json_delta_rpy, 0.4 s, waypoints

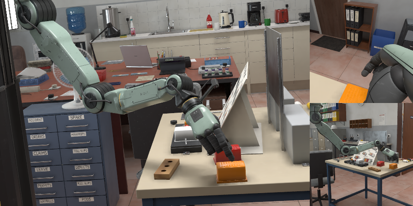R 735 -427 90, 52 1 -86, 1 -100 -1, 51, tips 19 8 149, 19 104 150, 8 53 90, -13 49 80. Base. Camera 656 -1916 557, -8 98 -20, 99 7 -9

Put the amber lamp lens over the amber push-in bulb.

{"arm": {"position": {"x": -0.1, "y": -0.7, "z": -13.4}, "rotation": {"roll": -0.3, "pitch": -0.2, "yaw": 0.0}, "thumb": {"thumb_x": 0.0, "thumb_y": 1.0, "thumb_z": 0.0}, "index": {"index_x": 0.0, "index_y": -0.9, "index_z": 0.0}, "middle": {"middle_x": 0.0, "middle_y": -0.1, "middle_z": 0.0}, "ring": {"ring_x": 0.0, "ring_y": -0.8, "ring_z": -0.1}}}
